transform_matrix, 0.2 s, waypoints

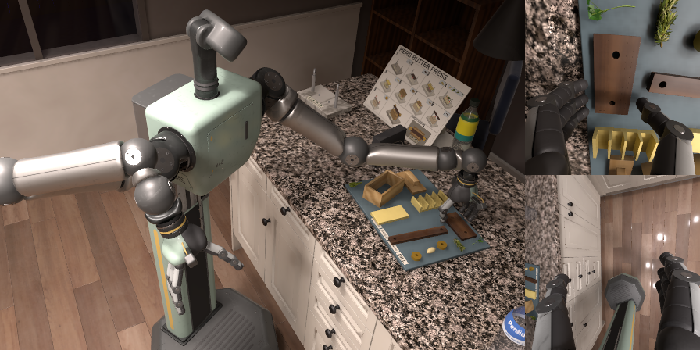R 380 -386 340, 43 8 -90, -38 -89 -26, 126, tips 0 -75 145, 23 74 147, 0 74 147, -23 74 147. L 683 489 38, 2 2 -100, -59 -81 -2, 70, tips 0 44 145, 23 -43 147, 0 -43 146, -23 -42 146. Base. Camera 865 -866 1187, -45 63 -63, 81 59 1
right matrix: 0.819 -0.384 0.426 0.380 -0.458 -0.885 0.083 -0.386 0.345 -0.263 -0.901 0.340; gripper: 0.126; thumb: 0.000 -0.075 0.145; index: 0.023 0.074 0.147; middle: 0.000 0.074 0.147; ring: -0.023 0.074 0.147
left matrix: 0.808 -0.589 0.017 0.683 -0.589 -0.808 0.017 0.489 0.003 -0.024 -1.000 0.038; gripper: 0.070; thumb: 0.000 0.044 0.145; index: 0.023 -0.043 0.147; middle: 0.000 -0.043 0.146; ring: -0.023 -0.042 0.146
base: 0.000 0.000 0.000

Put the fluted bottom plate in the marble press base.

right matrix: 0.819 -0.384 0.427 0.380 -0.458 -0.885 0.082 -0.386 0.346 -0.263 -0.901 0.340
left matrix: 0.814 -0.581 0.019 0.683 -0.581 -0.814 0.009 0.491 0.010 -0.018 -1.000 0.029; thumb: 0.000 0.045 0.145
